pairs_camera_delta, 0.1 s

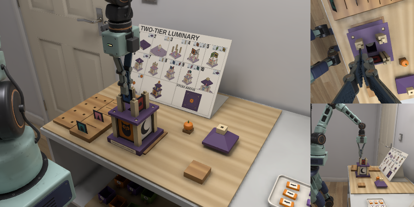R -89 -48 894, 3 85 53, 57 -45 69, 1. Base. Camera 1447, -3 -85 -53

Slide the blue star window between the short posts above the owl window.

position x=+0 y=+19 z=+12 rotation rx=+0.1 ry=+0.0 rz=+0.0 grip=-1 | base forward=+0 left=+0 turn_left=+0.0
